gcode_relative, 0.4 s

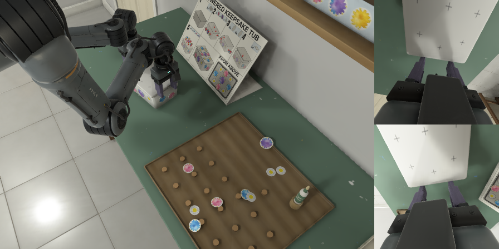R 427 -111 97, -1 -3 -100, 100 -4 0, 57. L 436 103 91, 0 -2 -100, -100 4 0, 56. Base. Camera -53 -727 923, 41 43 -81, 71 -70 -1

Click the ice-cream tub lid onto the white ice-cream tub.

T1 G91 G1 X5.2 Y-5.1 Z-1.7 A0.7 B0.4 C0.1 S56.5
T2 G91 G1 X5.2 Y-5.1 Z-0.7 A0.7 B0.4 C0.0 S55.5
